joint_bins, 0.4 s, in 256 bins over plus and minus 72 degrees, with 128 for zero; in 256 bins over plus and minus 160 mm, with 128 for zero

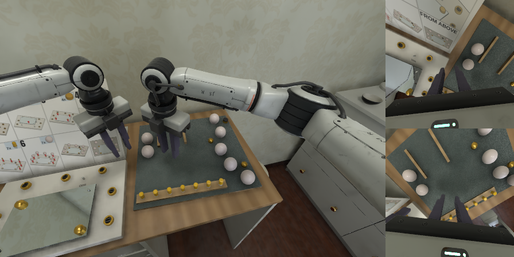R joints 81 10 -79 80 -101 98 111, 483 -5 926, 0 0 -100, -67 -74 0, 32. L joints 93 31 -95 85 93 -86 -88, 520 150 928, 0 -1 -100, 61 -79 1, 32. Torso joints 369. Base. Head -11 44. Camera 151 -15 1342, 71 -14 -70, -19 -98 0

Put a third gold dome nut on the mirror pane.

128 128 128 128 128 128 128 64 128 128 128 128 128 128 128 64 128 128 128 104 128 128
